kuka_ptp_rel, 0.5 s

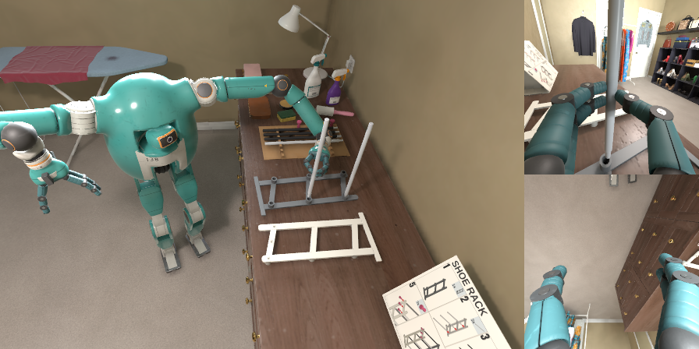R joints 110 97 -71 112 118 -94 -45, 395 -313 352, 11 13 -98, 2 99 14, 126, tips 0 -75 146, 12 74 147, -12 74 147. L joints 58 92 -96 63 47 78 138, 493 520 195, 71 -70 0, -70 -71 0, 8, tips 0 12 143, 12 -13 146, -12 -13 146. Torso joints 469. Base. Camera 1172 -114 1105, -60 35 -72, 46 89 4

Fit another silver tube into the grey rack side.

L: PTP_REL {A1 -1.20, A2 -2.05, A3 0.20, A4 -2.70, A5 0.74, A6 1.36, A7 -0.47}
L: GRIP(0.0)
